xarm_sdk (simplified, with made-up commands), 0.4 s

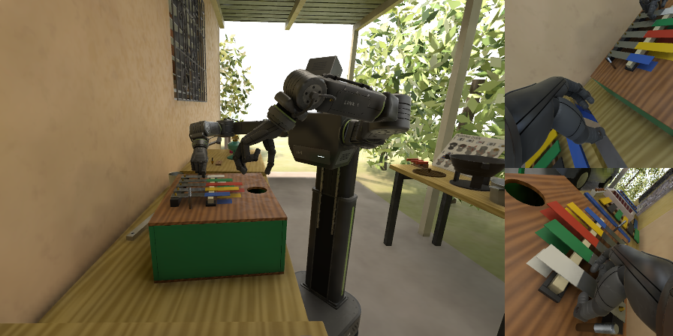R 556 -188 1039, -2 2 -100, 55 84 1, 24, tips 13 14 91, 13 64 92, 5 36 59, -9 34 52, -18 33 47. L 656 226 1174, 0 0 -100, -65 76 0, 41, tips 13 -12 104, 20 -66 105, 6 -65 105, -8 -34 55, -18 -32 50. Base. Camera 1019 630 1318, -64 -73 -25, -76 65 2
right.set_servo_cartesian([555.6, -188.1, 1039.1, 179.6, -1.5, 146.7])
right.set_gripper_position(249)
right.move_thumb(12.8, 13.9, 90.8)
right.move_index(13.3, 64.0, 91.8)
right.move_middle(5.2, 36.2, 59.2)
right.move_ring(-8.6, 34.0, 51.7)
right.move_little(-18.2, 33.0, 47.1)
left.set_servo_cartesian([656.0, 226.0, 1174.2, -179.9, -0.3, -139.3])
left.set_gripper_position(430)
left.move_thumb(12.9, -12.4, 104.1)
left.move_index(20.2, -66.0, 105.0)
left.move_middle(5.7, -65.5, 104.9)
left.move_ring(-8.2, -34.2, 55.4)
left.move_little(-17.8, -32.4, 50.1)
base.move(0.0, 0.0, 0.0)

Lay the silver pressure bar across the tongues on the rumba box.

right.set_servo_cartesian([555.9, -188.0, 1047.8, 179.6, -1.5, 146.7])
right.set_gripper_position(252)
right.move_thumb(12.6, 13.0, 90.8)
right.move_index(13.1, 64.7, 91.8)
right.move_middle(5.2, 36.3, 61.5)
right.move_ring(-8.6, 34.0, 54.4)
right.move_little(-17.2, 32.0, 49.1)
left.set_servo_cartesian([656.0, 226.1, 1174.3, -180.0, -0.2, -139.3])
left.set_gripper_position(431)
left.move_thumb(13.0, -12.0, 104.6)
left.move_index(20.2, -65.9, 105.0)
left.move_middle(4.9, -65.6, 105.5)
left.move_little(-17.7, -32.3, 50.1)
base.move(0.0, -0.1, 0.0)
